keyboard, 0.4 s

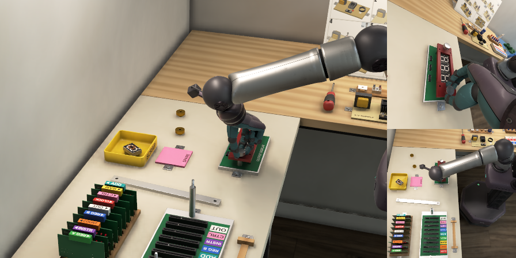R 136 844 1393, 0 100 0, 67 0 74, 16, tips 13 31 124, 24 61 126, 6 62 125, -10 42 56, -22 41 51. Base. Camera 898, 1 49 87, 100 -2 0

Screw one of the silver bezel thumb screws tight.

> a1 e36 x16 thumb 1 -1 1 index -1 -2 -1 ring -1 1 -1
